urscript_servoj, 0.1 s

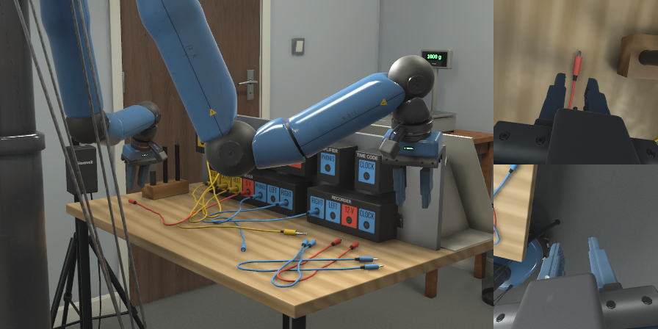R joints 39 16 104 15 -112 -61, 464 -458 212, 23 12 -97, 48 -88 0, 34. L joints 38 8 86 -16 -83 56, 397 540 67, -2 34 -94, 100 5 0, 27. Torso joints 741. Base. Camera -463 -1266 500, 56 81 -19, 82 -57 0
servoj([0.6810, 0.2712, 1.8064, 0.2585, -1.9618, -1.0649]) # right
rq_move(163) # right
servoj([0.6573, 0.1395, 1.5038, -0.2860, -1.4490, 0.9721]) # left
rq_move(181) # left
set_torso([0.741])
set_base([0.000, 0.000, 0.0000])

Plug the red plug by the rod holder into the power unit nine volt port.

servoj([0.6562, 0.1413, 1.4986, -0.2875, -1.4460, 0.9783]) # left
set_base([0.000, 0.000, -0.0002])
